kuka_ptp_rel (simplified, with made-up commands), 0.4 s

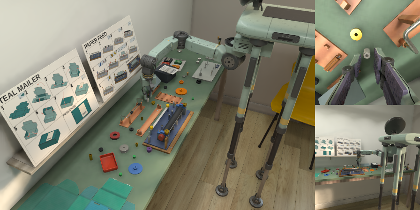R joints 13 95 -88 101 -90 95 -47, 652 293 833, 8 -9 -99, 70 71 0, 25. Torso joints 619. Base. Camera -6 1540 1826, 34 -72 -61, -90 -43 0

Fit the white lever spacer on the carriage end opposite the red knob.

PTP_REL {A1 0.16, A2 -0.63, A3 -0.83, A4 0.21, A5 -0.75, A6 -0.71, A7 0.04}
